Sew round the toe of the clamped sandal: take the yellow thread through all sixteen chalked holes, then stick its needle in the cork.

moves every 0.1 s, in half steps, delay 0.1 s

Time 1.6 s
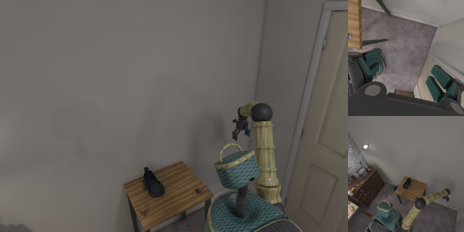C527 R624747627501600500591500542112e613639518

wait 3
Re501494503
hold
R498500499e500486507
Re500484507
R498500499e501482510
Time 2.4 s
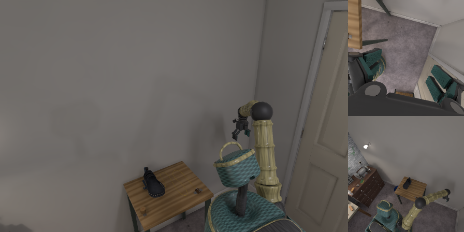C527 R624747627500600500591500542112e613636519

Re501482510
Re499478512
Re499478512
Re501476513
Re502474516
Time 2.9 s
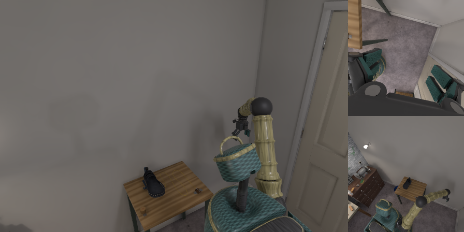C527 R624747627501600500591500542112e613631522

R500500500e501472517
Re501472517
Re501472517
Re501470517
Re502470518
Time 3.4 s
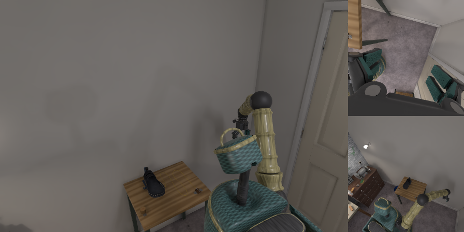C527 R625747627501600500591500542112e613623527

Re501472520
Re501472520
Re501472520
Re501472520
Re501474520
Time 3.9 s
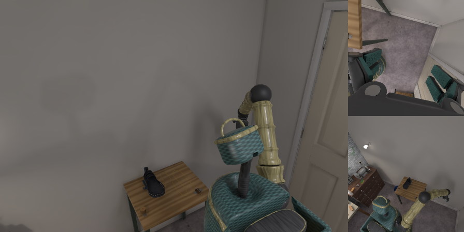C527 R625748627501600500591500542112e614616532

Re501474520
Re503474521
Re503474521
Re501476520
R498498499e501476520
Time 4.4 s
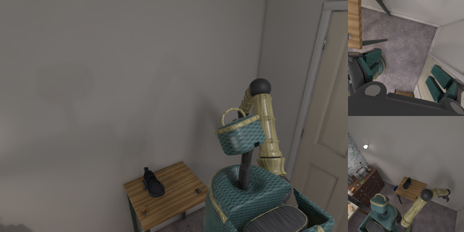C527 R625748627501600500591500542112e614609538

Re501476520
Re501476520
Re503478521
Re503478521
Re502480518
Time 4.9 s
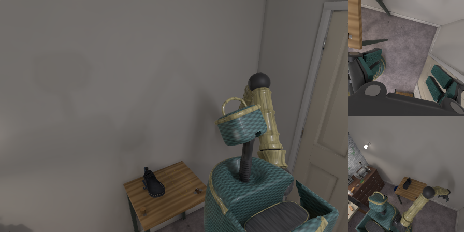C527 R624747627501600500591500542112e614603543

Re500484514
Re499488512
Re501488510
Re502490508
R500496500
